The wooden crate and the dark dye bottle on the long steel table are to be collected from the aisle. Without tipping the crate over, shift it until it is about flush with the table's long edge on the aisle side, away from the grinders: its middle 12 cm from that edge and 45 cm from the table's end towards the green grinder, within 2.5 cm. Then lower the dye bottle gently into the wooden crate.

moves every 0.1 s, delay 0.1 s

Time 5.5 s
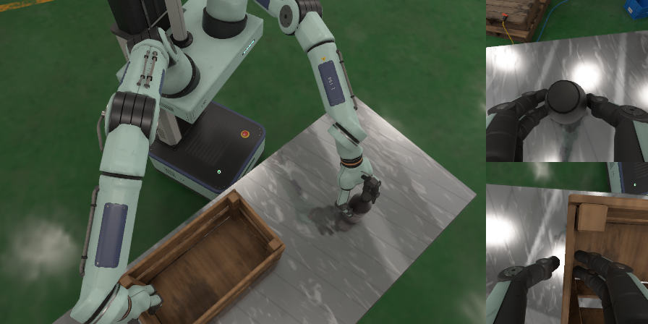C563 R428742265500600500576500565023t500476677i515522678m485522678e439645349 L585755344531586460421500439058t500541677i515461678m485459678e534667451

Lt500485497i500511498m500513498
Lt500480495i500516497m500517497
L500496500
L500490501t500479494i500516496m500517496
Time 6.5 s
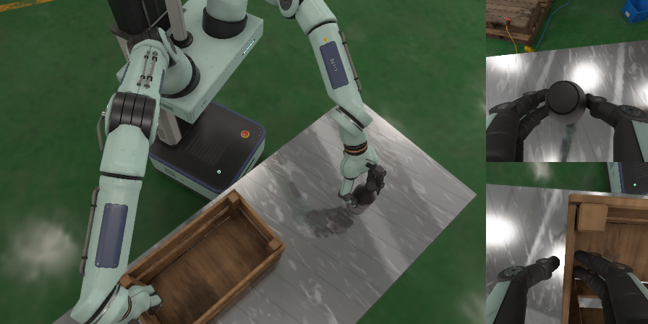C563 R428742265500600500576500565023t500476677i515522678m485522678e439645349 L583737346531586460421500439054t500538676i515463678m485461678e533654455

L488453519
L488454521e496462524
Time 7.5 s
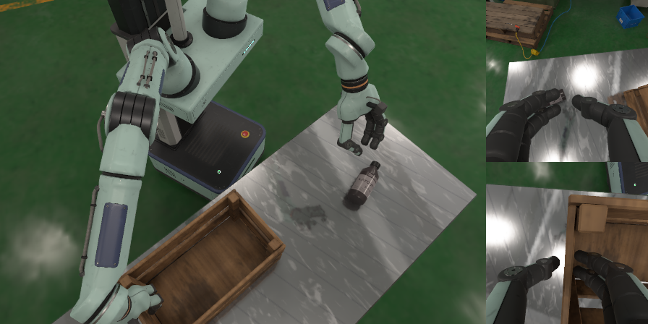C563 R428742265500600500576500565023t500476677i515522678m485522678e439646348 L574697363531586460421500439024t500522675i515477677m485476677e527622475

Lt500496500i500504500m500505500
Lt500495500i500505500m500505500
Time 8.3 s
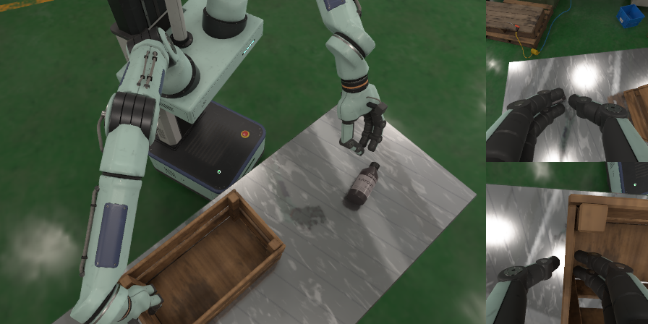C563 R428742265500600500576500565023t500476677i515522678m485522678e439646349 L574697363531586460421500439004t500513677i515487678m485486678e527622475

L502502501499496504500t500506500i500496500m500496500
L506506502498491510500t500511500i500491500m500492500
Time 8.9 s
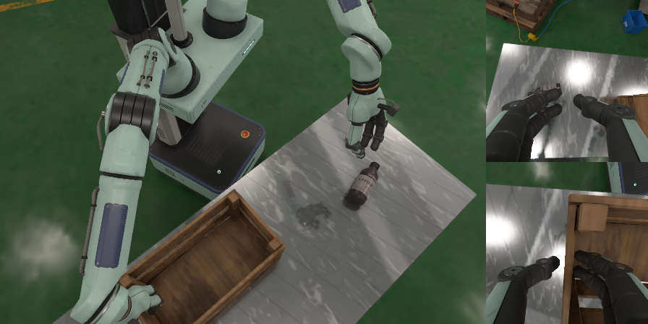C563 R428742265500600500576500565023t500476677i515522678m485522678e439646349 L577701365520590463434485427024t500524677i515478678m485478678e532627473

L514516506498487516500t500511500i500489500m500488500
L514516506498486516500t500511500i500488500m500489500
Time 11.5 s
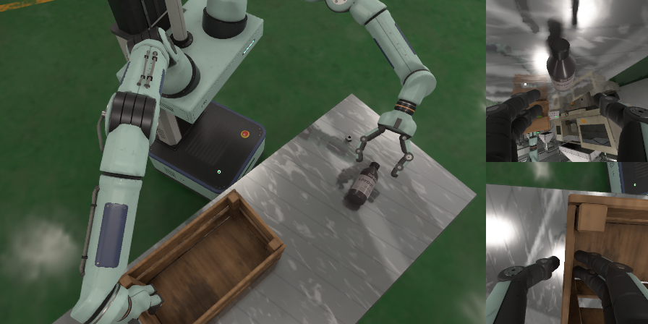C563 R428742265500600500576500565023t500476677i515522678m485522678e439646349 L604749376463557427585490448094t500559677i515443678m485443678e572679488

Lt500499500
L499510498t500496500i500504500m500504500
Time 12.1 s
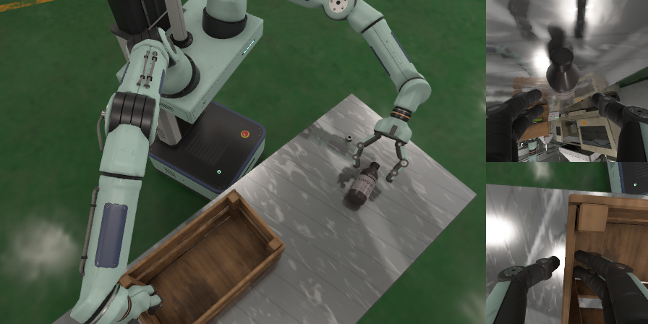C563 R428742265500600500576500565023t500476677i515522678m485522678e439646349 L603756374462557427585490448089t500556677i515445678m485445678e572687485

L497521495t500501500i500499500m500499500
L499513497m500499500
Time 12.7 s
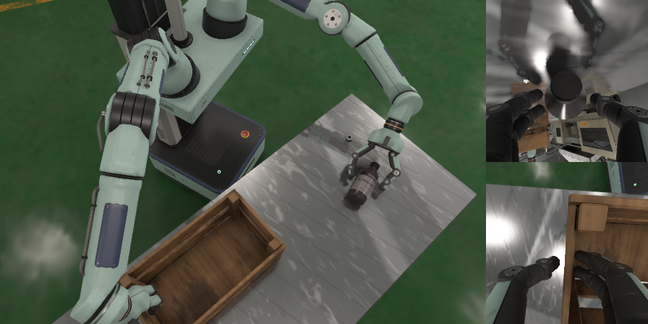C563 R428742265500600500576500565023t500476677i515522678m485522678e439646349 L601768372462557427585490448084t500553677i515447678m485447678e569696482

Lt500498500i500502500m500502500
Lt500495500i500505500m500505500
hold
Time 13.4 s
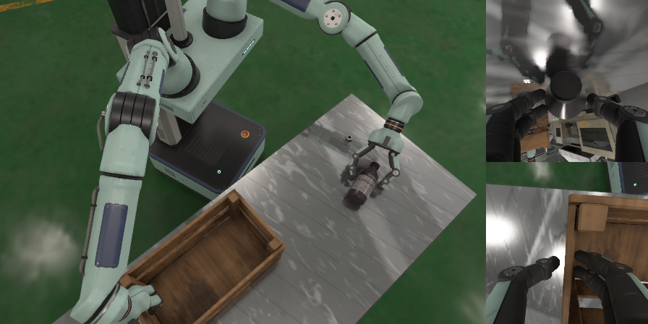C563 R428742265500600500576500565023t500476677i515522678m485522678e439646349 L601768372463557427585490449070t500546677i515454678m485454678e569696482

Lt500495500i500505500m500505500
Lt500495500i500505500m500505500
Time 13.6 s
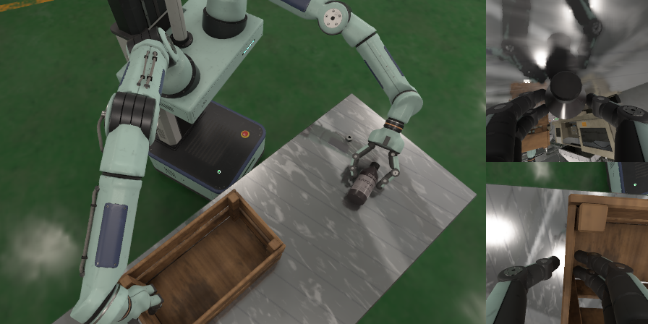C563 R428742265500600500576500565023t500476677i515522678m485522678e439646349 L601768372463557427585490449065t500544677i515456678m485456678e569696482

Lt500494500i500505500m500505500
Lt500499500i500501500m500501500
Lt500491498i500507499m500506499
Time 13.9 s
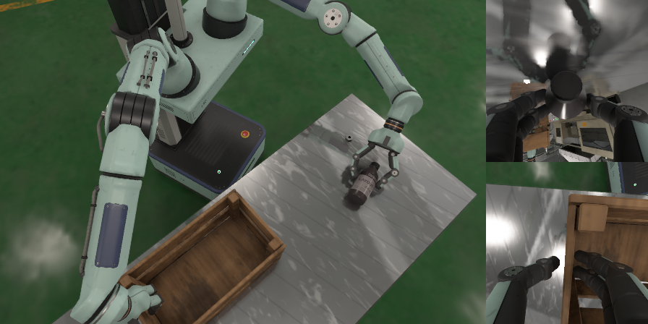C563 R428742265500600500576500565023t500476677i515522678m485522678e439646349 L601768372463557427585490449059t500540677i515459678m485459678e569696482

Lt500483495i500513497m500513497
Lt500477493i500518496m500518496
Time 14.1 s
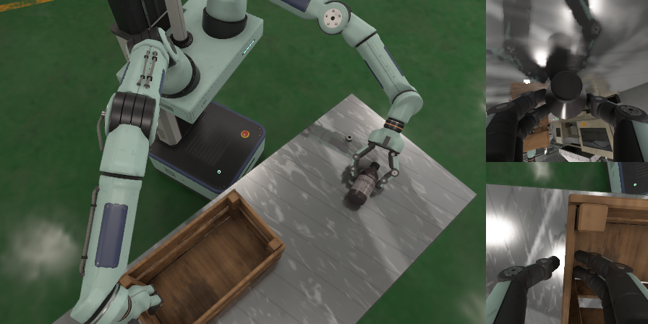C563 R428742265500600500576500565023t500476677i515522678m485522678e439646349 L601767372463557427585490449058t500540677i515459678m485459678e569696482

hold
Lt500478494i500518496m500518496
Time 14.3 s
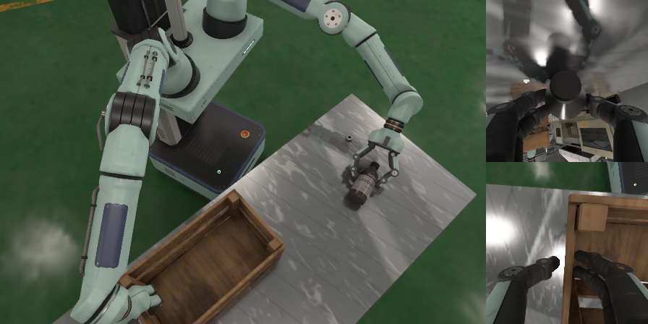C563 R428742265500600500576500565023t500476677i515522678m485522678e439646349 L601768372463557427585490448056t500538676i515460678m485460678e569696482

L500498500
L500496500
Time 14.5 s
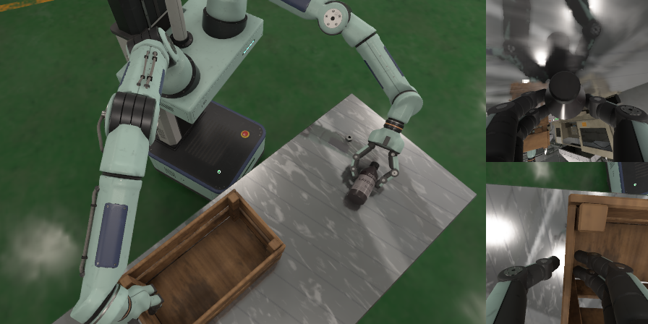C563 R428742265500600500576500565023t500476677i515522678m485522678e439646349 L601768372463557427585490449054t500537676i515460678m485461678e569696482

L500493500
L500490501
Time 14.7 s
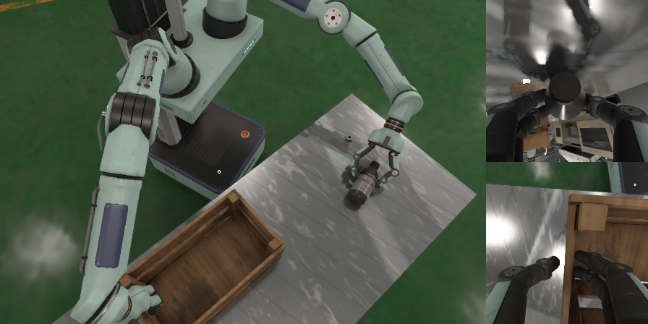C563 R428742265500600500576500565023t500476677i515522678m485522678e439646349 L601767372463557427585490449054t500537676i515460678m485461678e569695482

L500488501
L500485501
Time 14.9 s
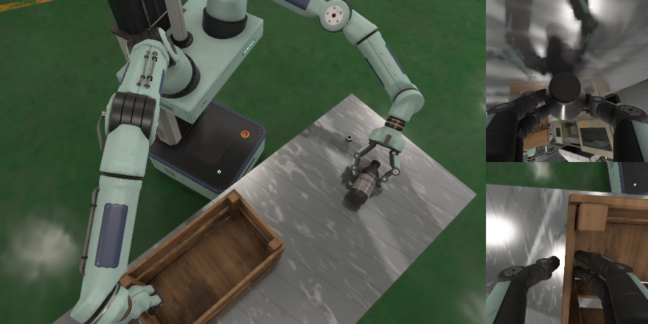C563 R428742265500600500576500565023t500476677i515522678m485522678e439646349 L601765372463557427585490449054t500537676i515460678m485461678e570694482

L500484500
L499490500
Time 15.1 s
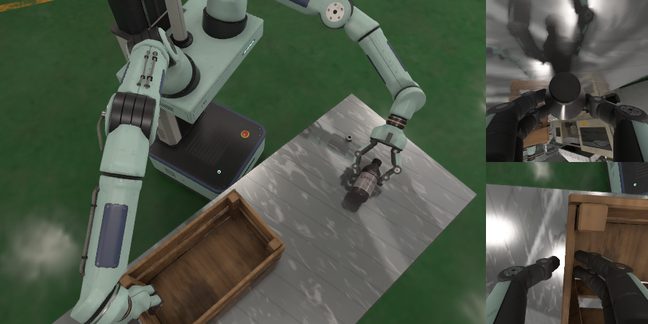C563 R428742265500600500576500565023t500476677i515522678m485522678e439646348 L601762372463557427585490449054t500537676i515460678m485461678e570691483

hold
hold
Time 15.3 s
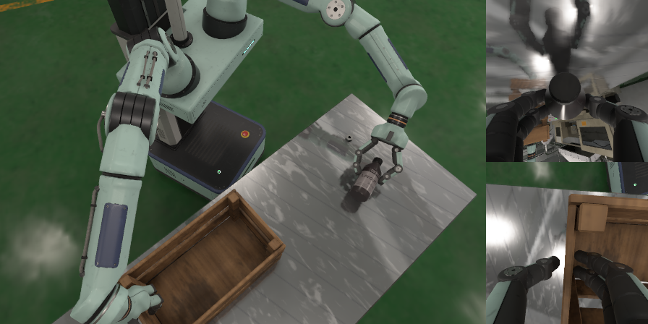C563 R428742265500600500576500565023t500476677i515522678m485522678e439646349 L601760372463557427585490449054t500537676i515460678m485461678e570689483

hold
Rt500502500i500498500m500498500 L500492500500503497500
R500501500t500505500i500495500m500495500 L500484500500506493500
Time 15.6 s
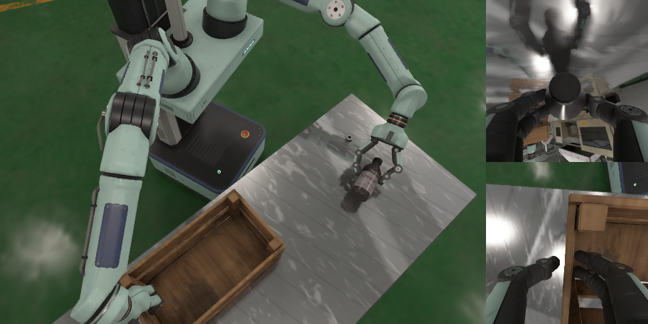C563 R428742265500600500576500565023t500476677i515522678m485522678e439646349 L601760372463557427585490449054t500537676i515460678m485461678e570689483

Rt500505500i500495500m500495500 L500474500501509489500
Rt500505500i500495500m500495500 L499468500502510487500
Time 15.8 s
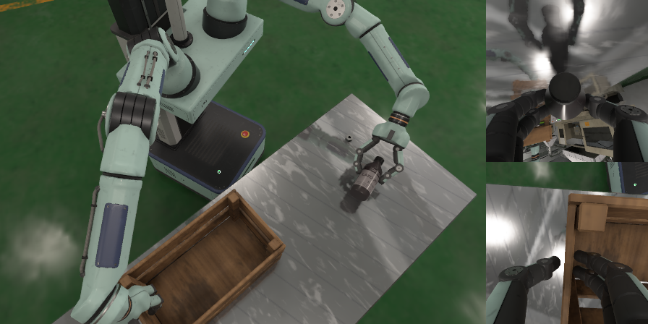C563 R428742264500600500576500565020t500478677i515520678m485520678e439646348 L601757372463559429582486445054t500537676i515460678m485461678e570687483

Rt500505500i500495500m500495500 L498463499502510486500
Rt500505500i500495500m500495500 L497461498501511486500
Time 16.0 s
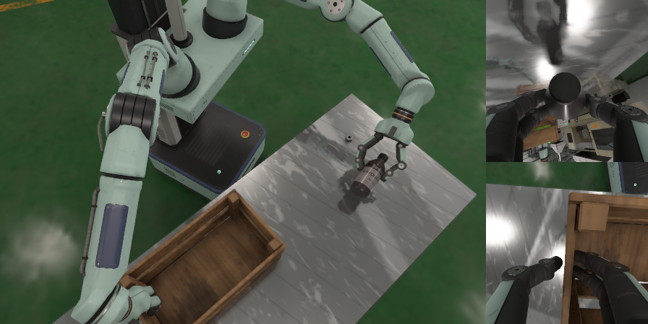C563 R428742264500600500576500565013t500481677i515517678m485517678e439646348 L601751372463564432576479439054t500537676i515460678m485461678e569681481

Rt500505500i500495500m500495500 L495460497501511486500
R501500501t500505498i500496498m500496498 L493460497502511486500
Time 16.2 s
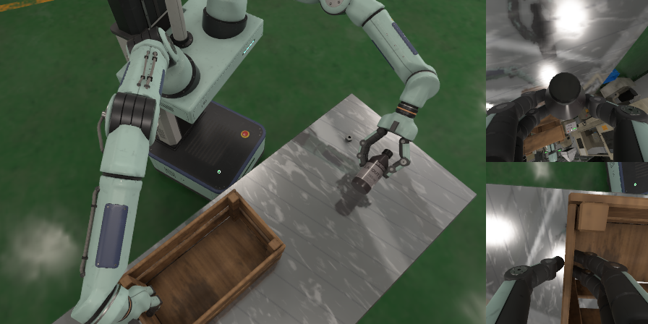C563 R428742265500600500576500565008t500484677i515515679m485515678e439646348 L600743371465568436568471433054t500537676i515460678m485461678e567674480

R506499506t500516492i500487494m500487494 L490461496502511486500
R513499511t500527485i500479490m500479490 L488462495502511486500
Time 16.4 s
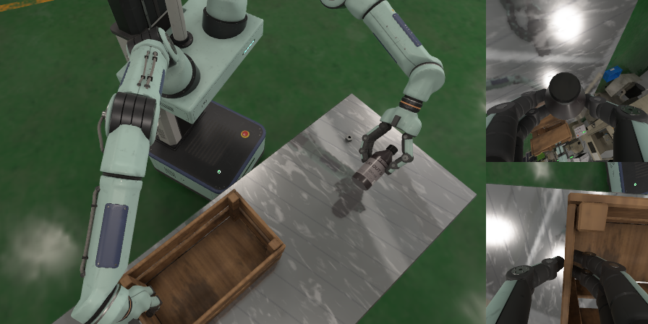C563 R429742265500600500576500565006t500485677i515514679m485514679e439646348 L599734371468572439559465427054t500537676i515460678m485461678e564667479

R524498518t500532481i500478489m500478489 L487464495502511486500
R533498524i500480490m500480490 L486466495502511486500
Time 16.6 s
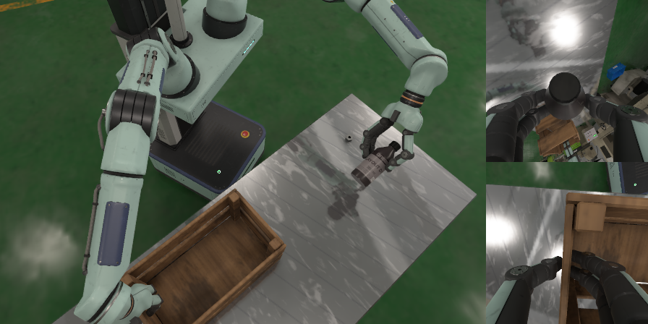C563 R430742266500600500576500565004t500484677i515511677m485511677e440643350 L596727369471577443548460422054t500537676i515460678m485461678e561660478

R541498529t500531482 L486469495502511487500e484477496
R543498531 L485471495502510487500e485477497
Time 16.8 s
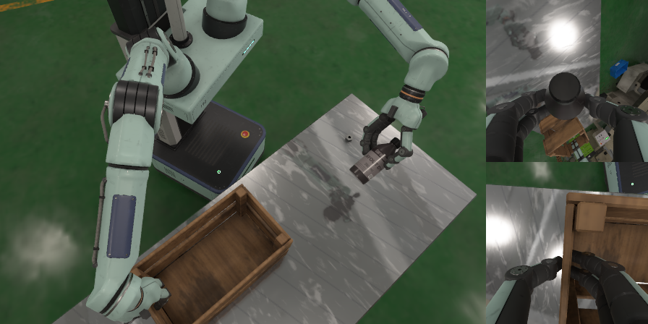C563 R436742271500600500576500565003t500485676i515511677m485511677e443639353 L593719368475580446537457418054t500537676i515460678m485461678e557654476

R544498532 L485473495501510486500
R543498532 L484476494501511486500
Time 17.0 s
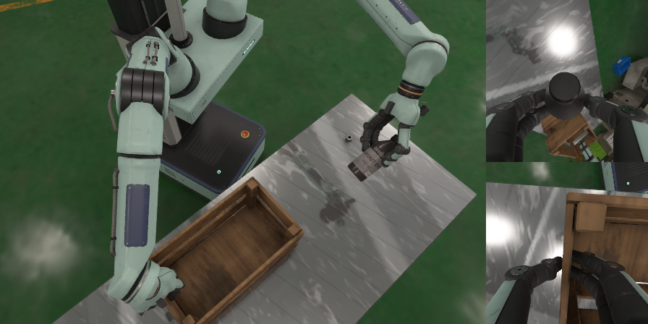C563 R444742276500600500576500565003t500485676i515511677m485511677e447634357 L590713367479583449526455415054t500537676i515460678m485461678e554649475

R541498532e519483520 L483479493502511486500
R543498533e520484521 L485481493502511486500
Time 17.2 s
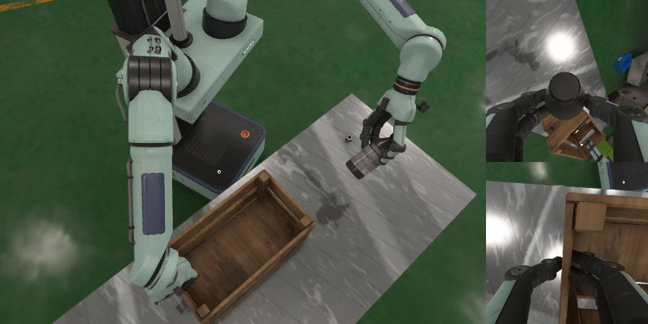C563 R453742283500600500576501565003t500485676i515511677m485511677e451630361 L587708366484586451514453413054t500537676i515460678m485461678e550644475

R542498533 L487484495502511486500
R543498533 L488486496502511486500
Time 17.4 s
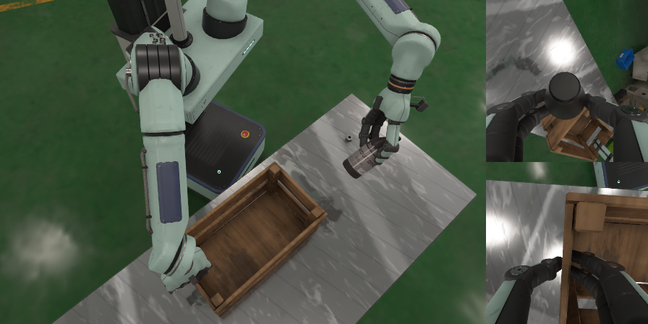C563 R459742287500600500576500565003t500485676i515511677m485511677e455627365 L584705365488587453505453412054t500537676i515460678m485461678e546640474

R542498532 L489488497502511486500
R543498532 L490489497501510486500
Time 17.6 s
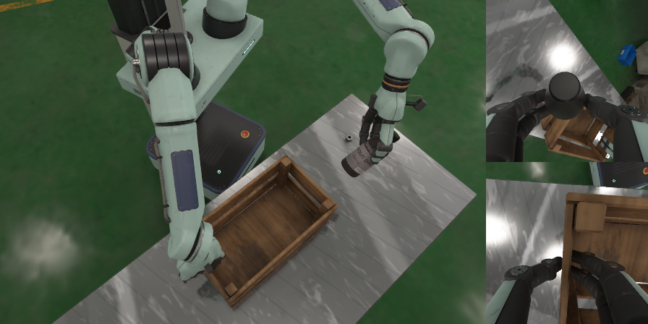C563 R468742294500600500576500565003t500485676i515511677m485510677e458624369 L582702364494589455492454411054t500537676i515460678m485461678e543637473

R543498533e520492520 L492490498501510487500
R544498534 L492491498502511487500
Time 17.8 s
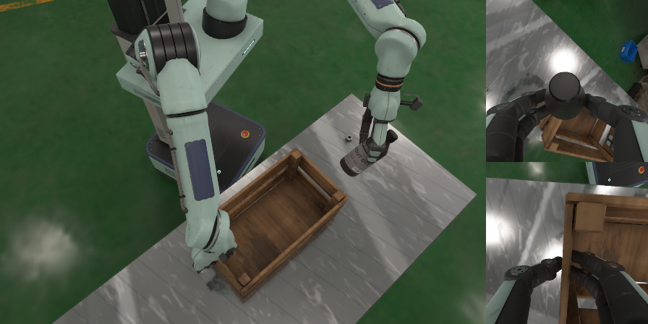C563 R478742301500600500576500565003t500485676i515511677m485510677e461622373 L579699362501590456478457412054t500537676i515460678m485461678e540633473

R544498533 L494493498502511486500
R542498532 L495495499502510486500
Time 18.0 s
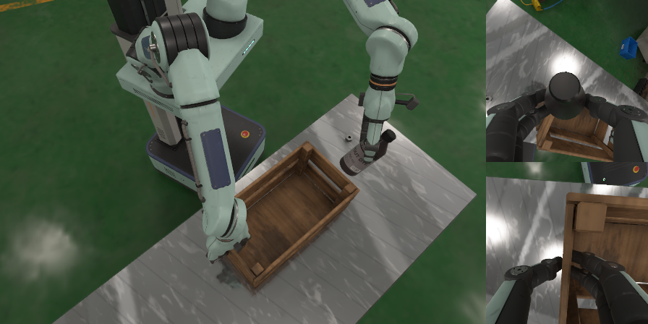C563 R487742308500600500576500565003t500485676i515511677m485510677e466620377 L577698362506590457466461414054t500537676i515460678m485461678e537631473

R542498533 L495495500502510486500
R543498533e521498520 L496496500501511486500
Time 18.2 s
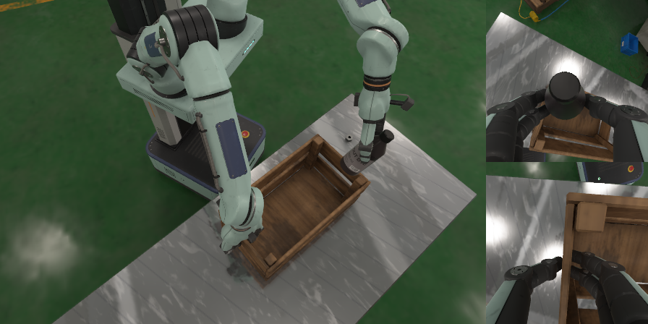C563 R493742312500600500576500565003t500485676i515511677m485510677e470619380 L577697361511590457458465416054t500537676i515460678m485461678e534628473

R544498534e522499521 L498498501501511486500
R542498532t500532482i500481491m500481491 L499498501502511486500
